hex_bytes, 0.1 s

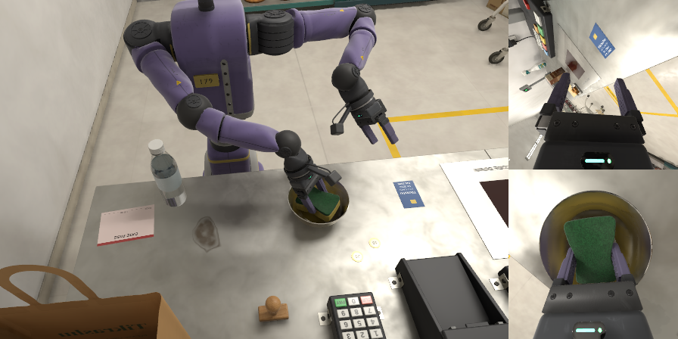R 121 719 501, 43 87 -25, -58 5 -82, 51. L 286 625 612, 53 71 -46, -32 68 67, 68. Camera 766, -4 76 64, 100 5 0

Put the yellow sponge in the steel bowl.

80080080080080080045F800800800800800800000
